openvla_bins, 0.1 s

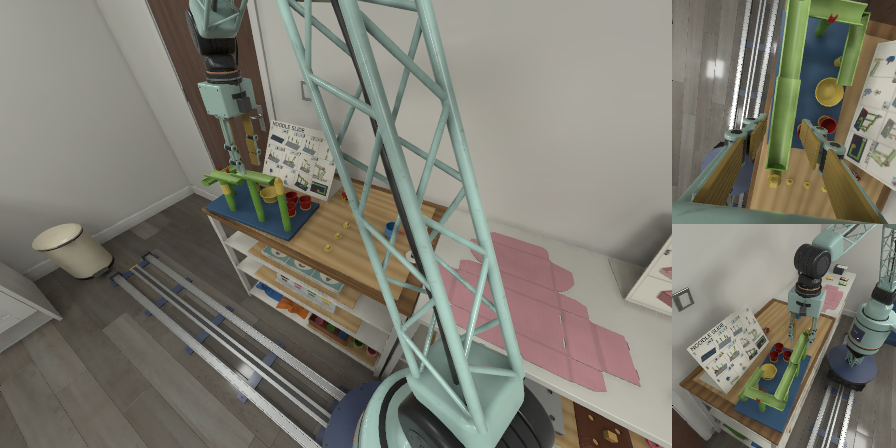R -304 -212 769, -1 74 68, 44 -60 66, 58. Base. Head -20 43. Camera 666, 0 -73 -68

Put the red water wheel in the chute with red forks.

142 120 130 131 126 130 107 128 128 128 128 128
